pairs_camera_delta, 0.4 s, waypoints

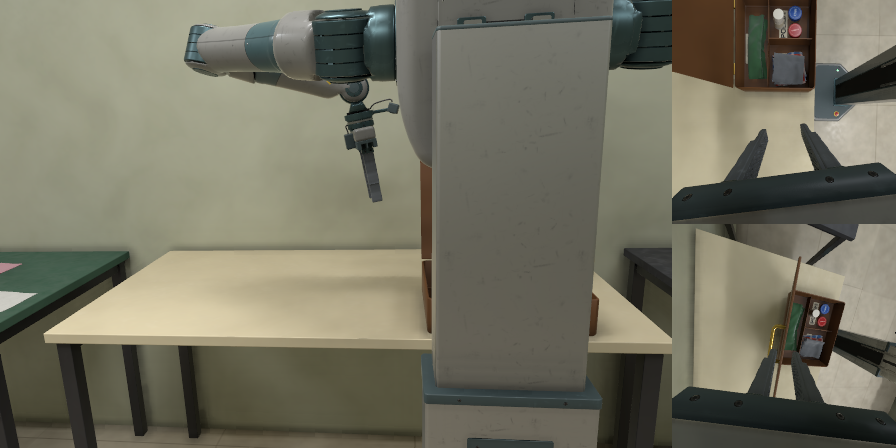R 433 -264 1463, 0 100 -1, -9 -1 -100, 28. L 96 -72 1258, 21 96 20, 4 20 -98, 61. Base. Camera 535, -4 -97 -23

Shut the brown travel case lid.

R: position x=+1 y=-1 z=+19 rotation rx=-0.5 ry=+2.0 rz=-0.5 | L: position x=+0 y=+0 z=+0 grip=+10 | base forward=+0 left=+0 turn_left=+0.0
